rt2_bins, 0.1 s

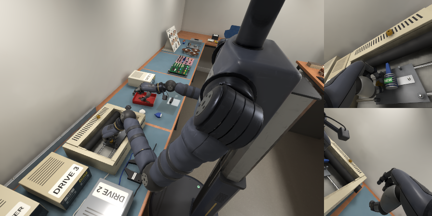R 502 -230 180, 56 10 -82, 77 31 56, 32, tips 15 15 124, 15 79 125, 6 43 74, -10 41 66, -21 39 59. L 521 57 62, 0 -1 -100, -94 -35 0, 1, tips 11 -33 126, 23 -53 124, 6 -45 70, -10 -40 63, -21 -40 57. Base. Camera 130 491 764, 21 -74 -63, -93 -35 10

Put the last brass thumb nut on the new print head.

0 128 128 128 128 128 128 170 128 128 128 128 128 128 128 128 128 128 128 128 128 128 128 128 128 128 128 128 128 255 127 134 130 130 122 131 128 128 128 128 128 128 128 128 128 128 128 128
